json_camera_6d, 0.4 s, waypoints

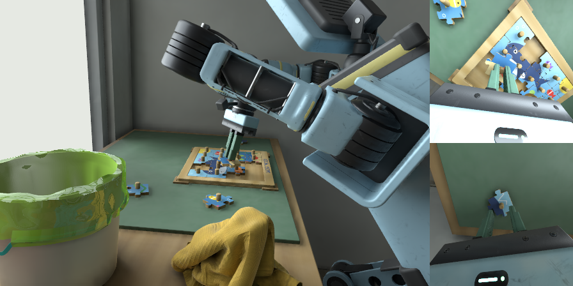R 99 -59 1291, -4 96 27, -97 3 -23, 33. L 45 33 912, -27 95 15, -45 -26 85, 10. Base. Camera 348, 4 -96 -26
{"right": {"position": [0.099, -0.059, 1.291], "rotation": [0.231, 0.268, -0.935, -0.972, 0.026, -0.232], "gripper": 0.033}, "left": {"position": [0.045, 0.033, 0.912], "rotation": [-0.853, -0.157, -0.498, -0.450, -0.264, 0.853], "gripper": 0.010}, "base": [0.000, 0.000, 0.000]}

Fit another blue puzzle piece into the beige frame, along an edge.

{"right": {"position": [0.099, -0.059, 1.291], "rotation": [0.234, 0.269, -0.934, -0.972, 0.027, -0.235], "gripper": 0.033}, "left": {"position": [0.117, 0.033, 0.940], "rotation": [-0.928, -0.213, -0.306, -0.245, -0.271, 0.931], "gripper": 0.000}, "base": [0.000, 0.000, 0.000]}
